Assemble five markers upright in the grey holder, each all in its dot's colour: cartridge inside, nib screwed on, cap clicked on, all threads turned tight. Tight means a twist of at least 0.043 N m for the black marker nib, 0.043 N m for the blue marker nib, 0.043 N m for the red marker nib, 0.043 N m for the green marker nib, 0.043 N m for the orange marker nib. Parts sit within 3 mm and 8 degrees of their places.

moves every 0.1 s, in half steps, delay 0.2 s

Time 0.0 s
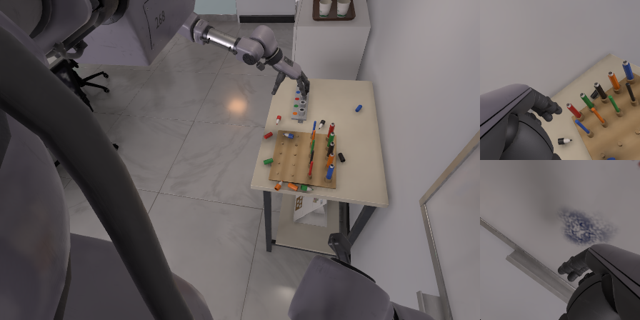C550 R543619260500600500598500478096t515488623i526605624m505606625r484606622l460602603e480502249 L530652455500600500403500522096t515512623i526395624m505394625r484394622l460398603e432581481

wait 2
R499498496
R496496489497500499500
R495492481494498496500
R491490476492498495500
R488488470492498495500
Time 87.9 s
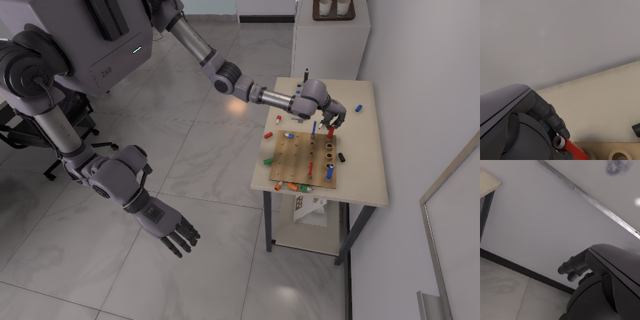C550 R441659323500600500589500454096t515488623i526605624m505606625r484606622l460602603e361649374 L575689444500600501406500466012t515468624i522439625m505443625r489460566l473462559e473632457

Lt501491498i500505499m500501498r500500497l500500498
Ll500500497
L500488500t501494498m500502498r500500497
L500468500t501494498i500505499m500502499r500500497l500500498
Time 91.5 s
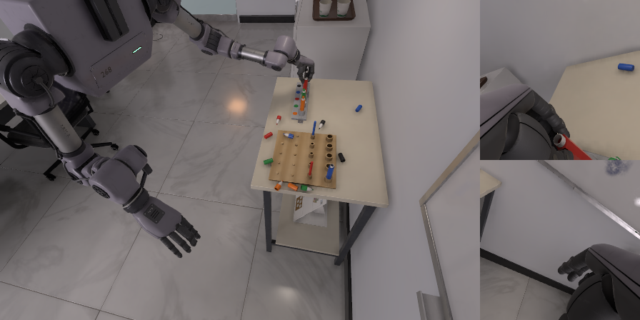C550 R440659323500600500589500454096t515488623i526605624m505606625r484606622l460602603e361649374 L557681516505600498414504450008t515466624i522440625m505445624r488457556l472460551e453628523

L499538498
L500532500
L502518499
L501506502500500500500
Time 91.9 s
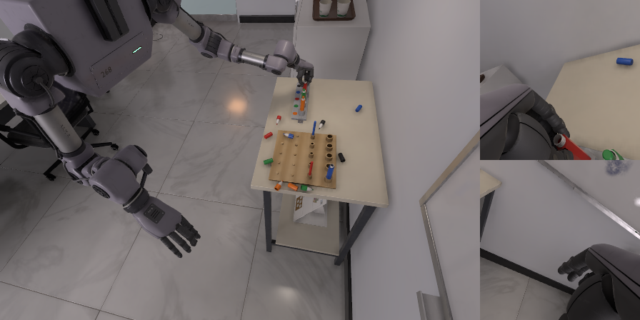C550 R440659323500600500589500454096t515488623i526605624m505606625r484606622l460602603e361649374 L557687516505600498414503450008t515466624i522440625m505445625r488457556l472460551e452631519

hold
L498502501
hold
Lt502491498i499508498
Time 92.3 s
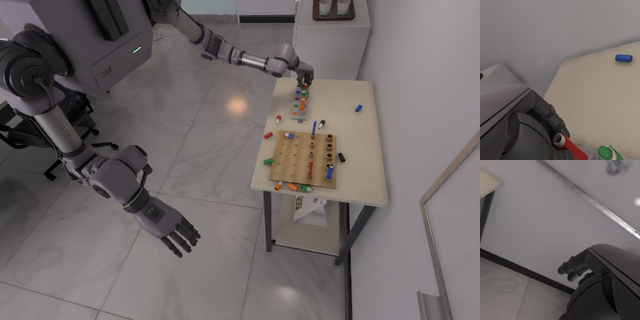C550 R441659323500600500589500454096t515488623i526605624m505606625r484606622l460602603e361649374 L557688516505600498414503450008t515466624i522440625m505445625r488457556l472460551e453631518

L500500500500498500500t501497499i500503499m500501499
Lt500501500i500499500m500499500
L499500498500496500500
Li500499500m500498500
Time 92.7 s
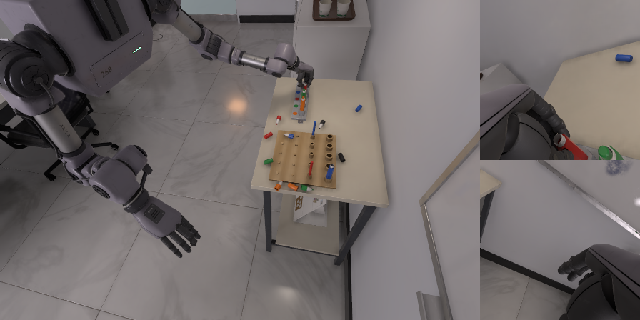C550 R441659323500600500589500454096t515488623i526605624m505606625r484606622l460602603e361649374 L557688516505600498414503449009t515467624i522439625m505445625r488457556l472460551e453631518

L500500500500496500500t500501500i500499500
L500498500t500503500i500497500m500496500
L500480500t500508500i501493500m500491500r500501503l500501502
L500458500t500508500i501493500m500488500r500502506l500501504
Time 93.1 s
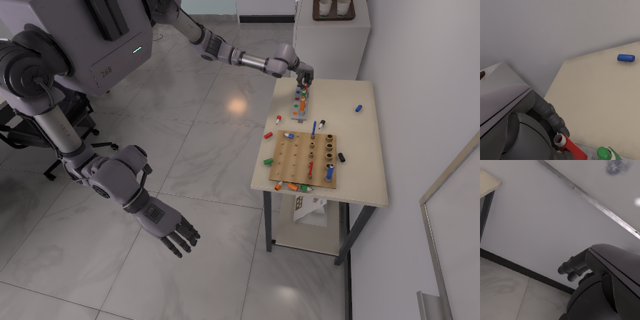C550 R440659323500600500589500454096t515488623i526605624m505606625r484606622l460602603e361649374 L557688516505600498415503447013t515468624i522437626m505443625r488457556l472460551e453632518

L500442494500502500500t500505500i500496500r500502508l500501504
L499438481500508500500l500501505
L497448448501520502500r500501504l500501504
L493468415501532502500l500501504
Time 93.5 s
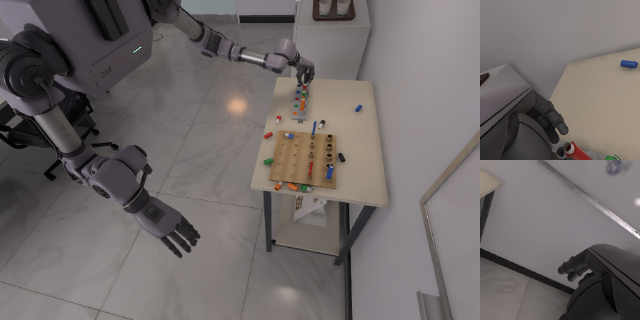C550 R441659323500600500589500454096t515488623i526605624m505606625r484606622l460602603e361649374 L557679515506600498415504448029t515475624i522431625m505432625r489460562l473461554e453628523

L488484387501542502500r500500502
L486496370501548502500
L487500368501548502500
L489500367500550500500
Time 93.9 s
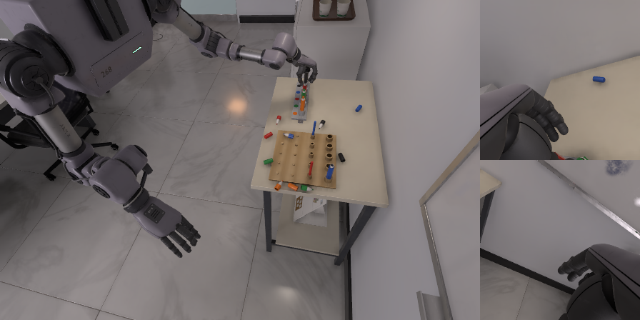C550 R441659323500600500589500454096t515488623i526605624m505606625r484606622l460602603e361649374 L556673499504600498406503466030t515475624i522431625m505431625r489460565l473462559e452631519

L489500367500550500500
L488502371503550501500
L488500370503550501500
L488500365501550502500
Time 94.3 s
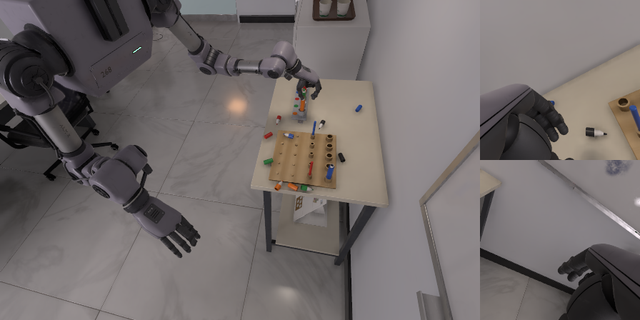C550 R440659323500600500589500454096t515488623i526605624m505606625r484606622l460602603e361649374 L553673471503600498400503501030t515475624i522431625m505431625r489460566l473462559e451640501

L488500370500550500500
L487500368500550500500
L487500368501550502500
L488500370503550501500
